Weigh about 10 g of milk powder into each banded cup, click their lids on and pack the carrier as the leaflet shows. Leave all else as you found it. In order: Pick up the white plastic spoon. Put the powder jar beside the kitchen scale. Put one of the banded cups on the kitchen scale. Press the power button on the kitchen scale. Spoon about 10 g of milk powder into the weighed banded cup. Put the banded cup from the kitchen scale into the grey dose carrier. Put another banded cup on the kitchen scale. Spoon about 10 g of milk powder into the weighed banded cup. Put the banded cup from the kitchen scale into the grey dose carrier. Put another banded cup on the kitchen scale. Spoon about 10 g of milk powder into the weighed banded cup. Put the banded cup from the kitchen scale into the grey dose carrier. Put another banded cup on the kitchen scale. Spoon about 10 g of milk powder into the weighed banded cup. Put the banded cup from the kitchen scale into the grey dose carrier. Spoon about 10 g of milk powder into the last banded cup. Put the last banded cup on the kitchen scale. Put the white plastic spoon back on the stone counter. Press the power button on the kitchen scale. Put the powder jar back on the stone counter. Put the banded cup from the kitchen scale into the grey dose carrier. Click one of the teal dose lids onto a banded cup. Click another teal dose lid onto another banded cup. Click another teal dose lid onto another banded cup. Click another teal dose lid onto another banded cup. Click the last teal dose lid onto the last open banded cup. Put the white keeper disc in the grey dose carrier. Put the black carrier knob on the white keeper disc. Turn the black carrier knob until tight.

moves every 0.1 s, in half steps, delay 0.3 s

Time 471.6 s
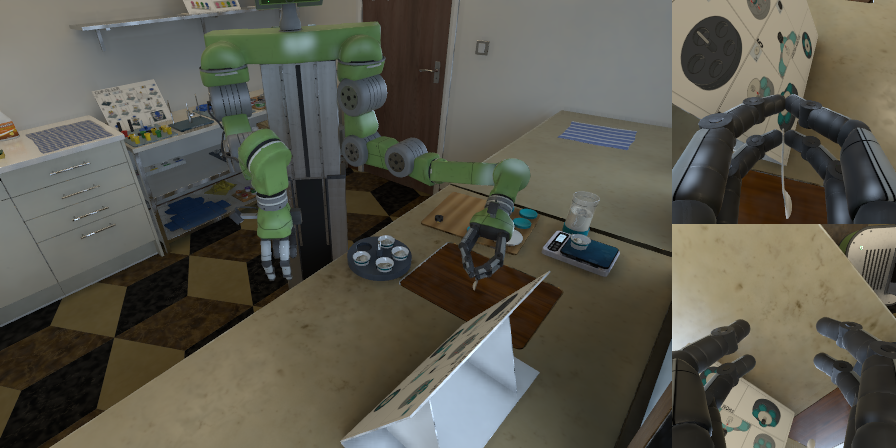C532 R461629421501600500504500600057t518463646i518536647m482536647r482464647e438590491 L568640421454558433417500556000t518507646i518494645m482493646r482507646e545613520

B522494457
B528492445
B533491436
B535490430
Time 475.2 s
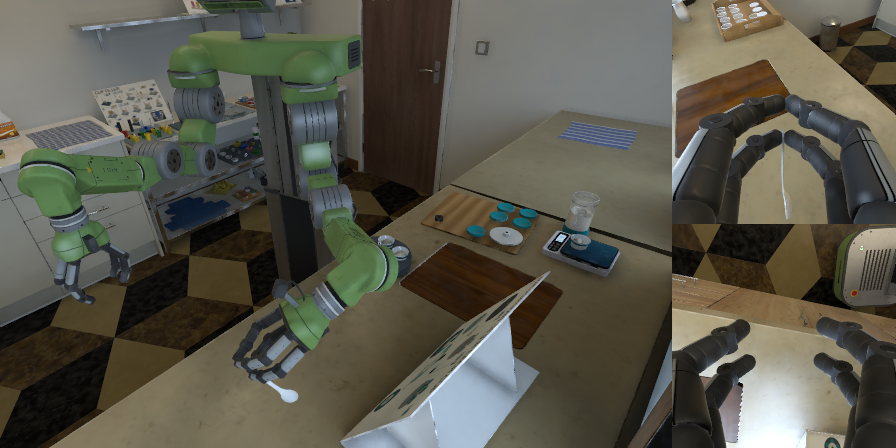C532 R370629409500600500553500585057t518463646i518536647m482536647r482464647e383590481 L454625357416541464469518593000t518507646i518494645m482493646r482507646e490613454

L465418509460518520500
L471418511460516520500
L475418513460514520500
L477420513459510522500
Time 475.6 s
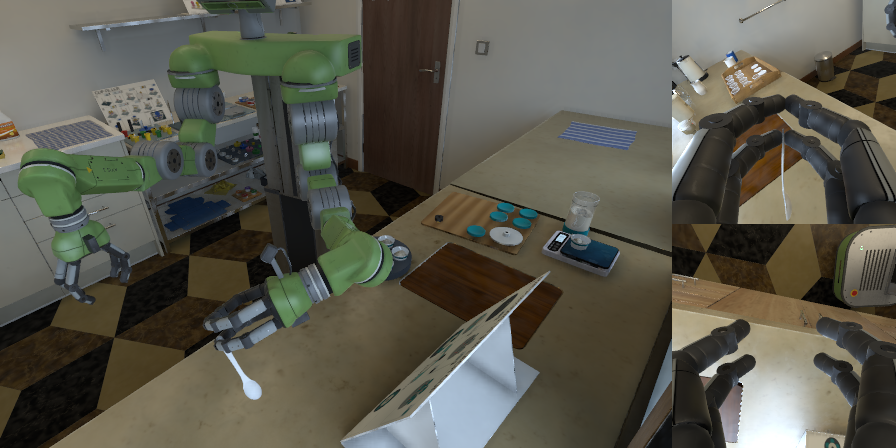C532 R370629409500600500553500585057t518463646i518536647m482536647r482464647e383590481 L446607358407519468479542588000t518507646i518494645m482493646r482507646e489613452

L480422515459508522500
L484422516459506522500
L489422515458504524500
L492424516458502524500
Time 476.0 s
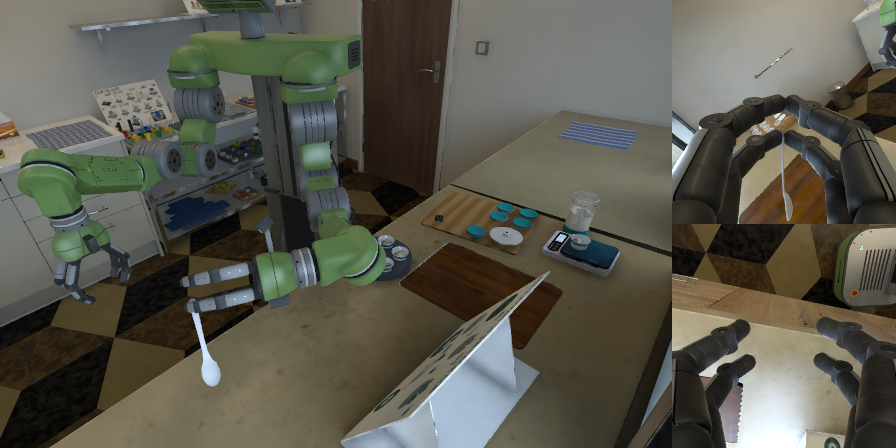C532 R370629409500600500553500585057t518463646i518536647m482536647r482464647e383590481 L441589361403496474478563574000t518507646i518494645m482493646r482507646e488613450

L497424516460500525500
L501426515460498527500
L505430516461494527500
L509430516463492528500
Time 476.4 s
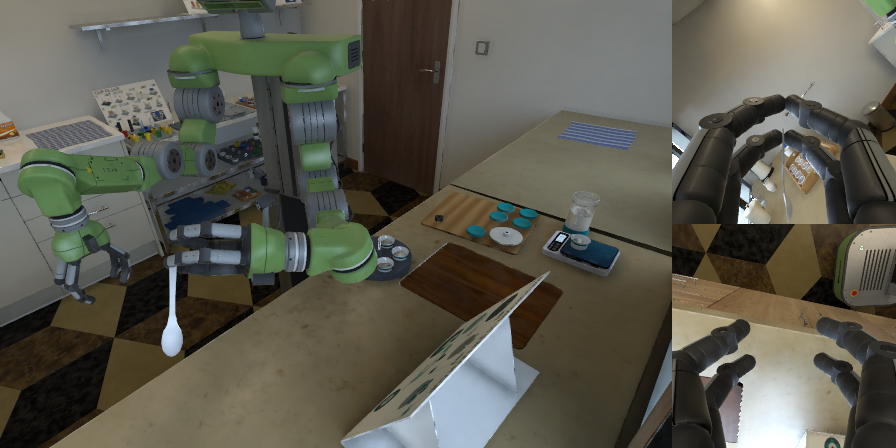C532 R370629409500600500553500585057t518463646i518536647m482536647r482464647e383590481 L439571364406472481467578553000t518507646i518494645m482493646r482507646e488613448

L514432515463490530500
L518434516465488530500
L520436515466486531500
L525440513468484532500
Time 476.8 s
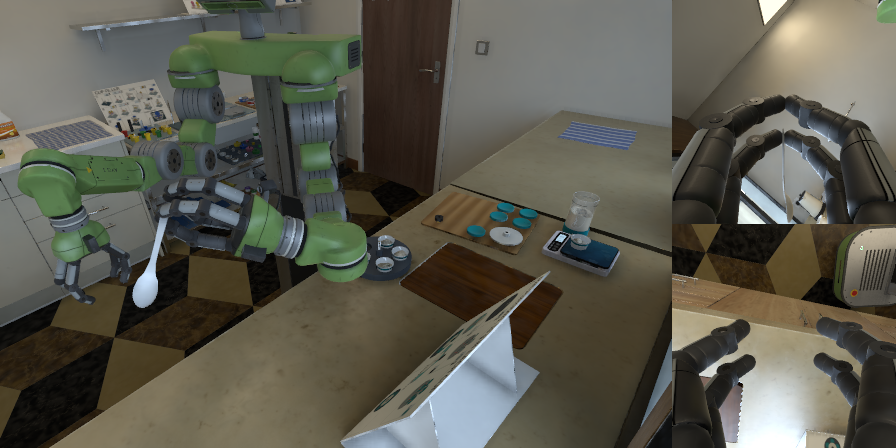C532 R370629409500600500553500585057t518463646i518536647m482536647r482464647e383590481 L442556367415449488448581527000t518507646i518494645m482493646r482507646e486613447

L528444511470482532500
L532446513472478533500
L536450512474476534500
L539454509476476534500
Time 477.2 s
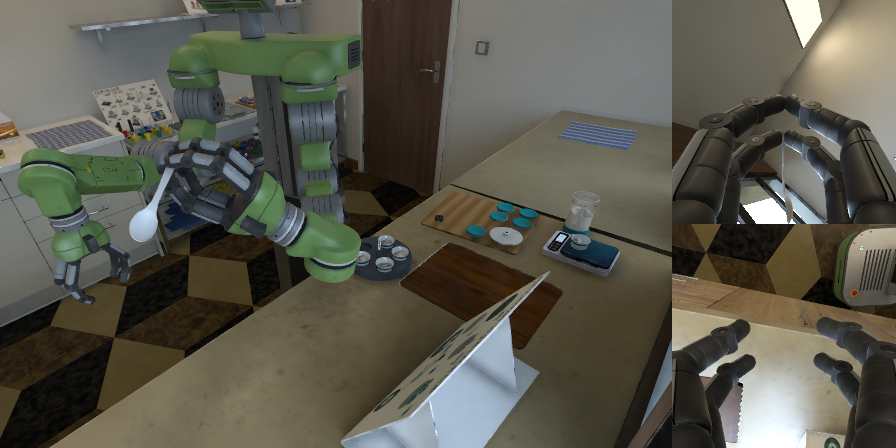C532 R370629409500600500553500585057t518463646i518536647m482536647r482464647e383590481 L449541369432427494427568498000t518507646i518494645m482493646r482507646e485614445

L542460508480476534500
L544464506482474534500
L547468505484472535500
L547472503486470535500
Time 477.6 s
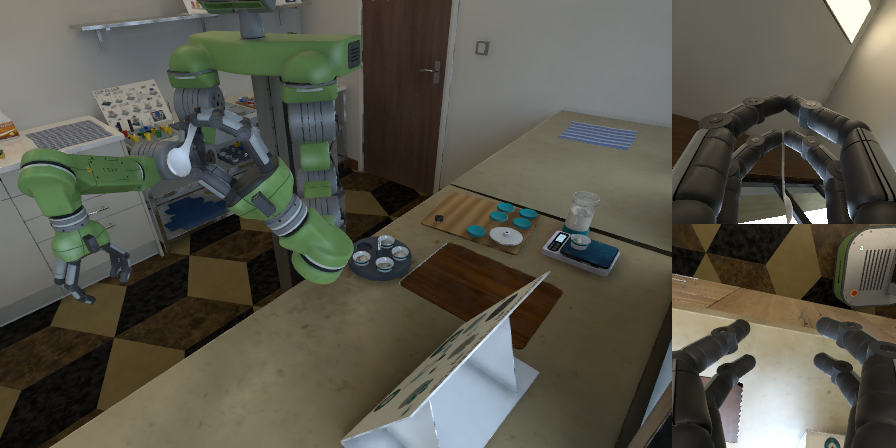C532 R370629409500600500553500585057t518463646i518536647m482536647r482464647e383590481 L457532370450413497416549477000t518507646i518494645m482493646r482507646e484615444

L548478501491470535500
L551482500492470535500
L551488498496468537500
L552494496501468536500
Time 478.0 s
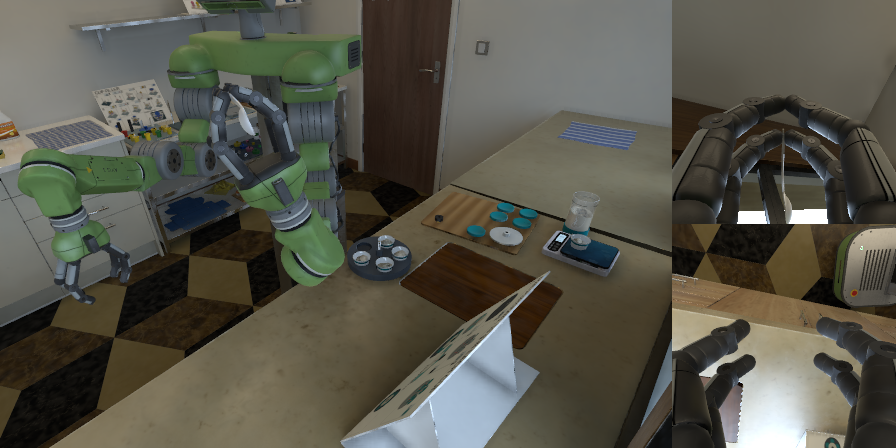C532 R370629409500600500553500585057t518463646i518536647m482536647r482464647e383590481 L469526370474403498414524454000t518507646i518494645m482493646r482507646e482615443

L552502494503468535500
Re499502496 L551506492505468535500e490492499
L552510490508468534500
L552516490512470534500
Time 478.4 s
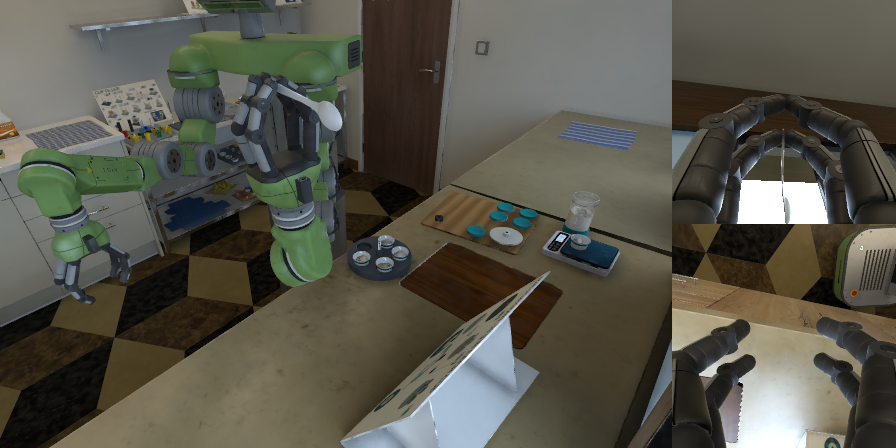C532 R370629409500600500553500585057t518463646i518536647m482536647r482464647e383590481 L481524368501400496425502434000t518507646i518494645m482493646r482507646e480616443

L549524487516470535500
L546528484518470534500
L544532483521472532500
L544536483523472531500
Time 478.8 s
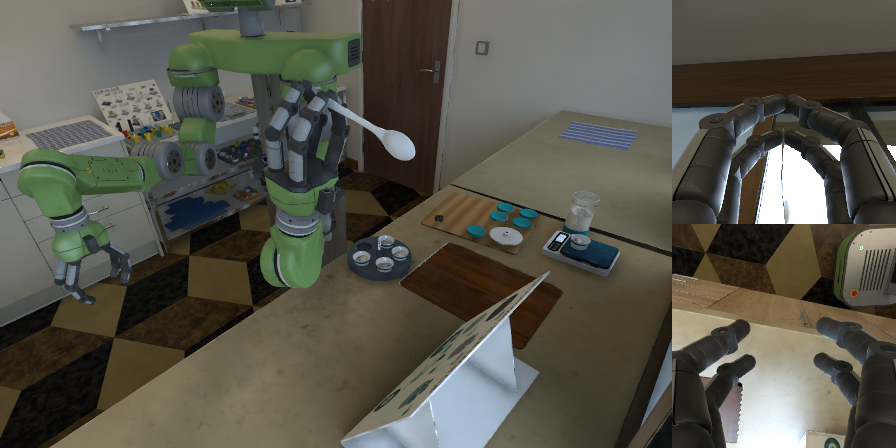C532 R370629409500600500553500585057t518463646i518536647m482536647r482464647e383590481 L495529364531405490446491417000t518507646i518494645m482493646r482507646e479615443

L542542482526474530500
L538548481526476530500
L533552477530478529500
L528556478533480528500
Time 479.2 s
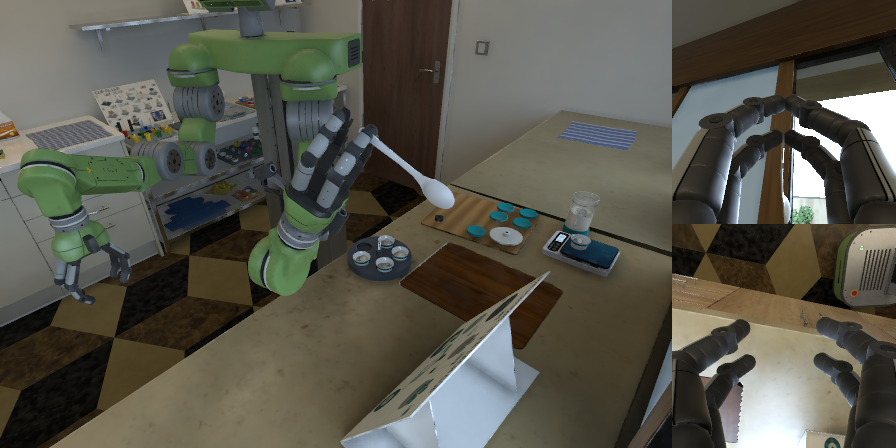C532 R370629409500600500553500585057t518463646i518536647m482536647r482464647e383590481 L504537359551416483463496407000t518507646i518494645m482493646r482507646e477615443

L525562477535482527500
L520564477536484525500
L516568476539486523500
L513570475539488523500
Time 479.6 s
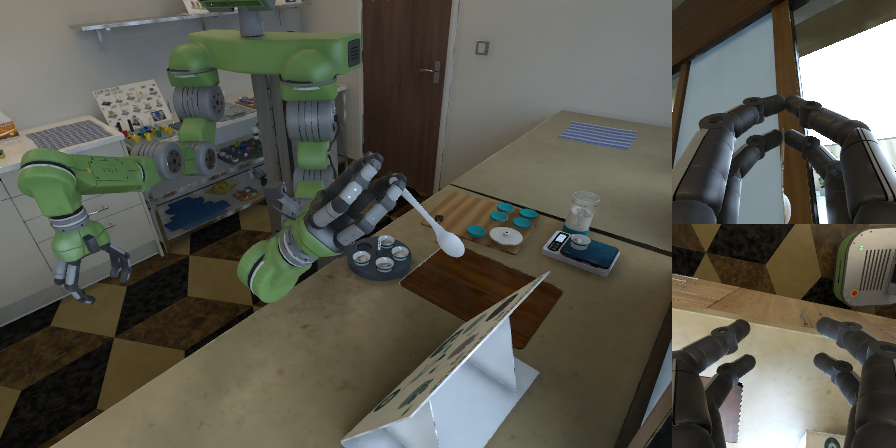C532 R370629409500600500553500585057t518463646i518536647m482536647r482464647e383590481 L511550353569433474477514404000t518507646i518494645m482493646r482507646e475614444

L508572475541492522500
L504574476542494520500
L497578478542496520500
L491580476542500518500
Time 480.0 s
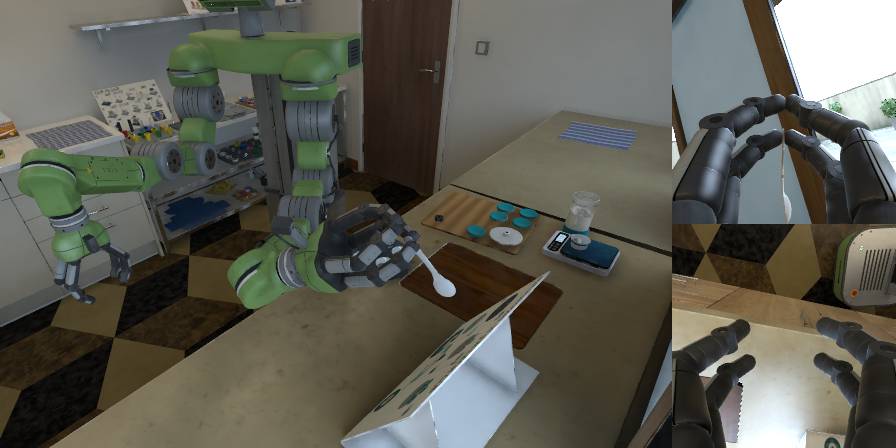C532 R370629409500600500553500585057t518463646i518536647m482536647r482464647e383590481 L515567346582455464481538410000t518507646i518494645m482493646r482507646e473612444

L487582477544502519500
L484582480545504517500
L477582480544508515500
L473584480544510515500
